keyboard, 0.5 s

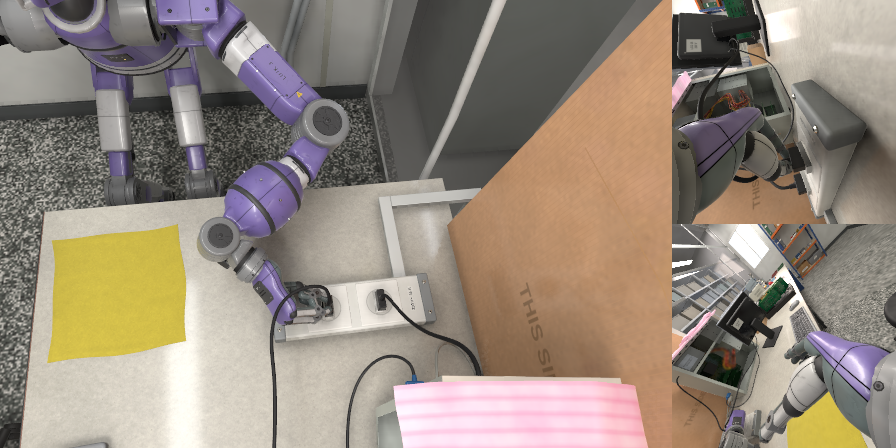R -460 686 250, 97 25 -1, -8 26 -96, 96, tips 15 -12 123, 21 106 124, 4 106 125, -13 107 122. L 47 892 240, 91 40 11, -14 4 99, 0, tips 13 -38 124, 16 -58 126, 6 -44 73, -10 -41 64. Camera 958, 7 91 41, 100 -8 0

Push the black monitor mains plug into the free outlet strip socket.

L> d2 r16 s1
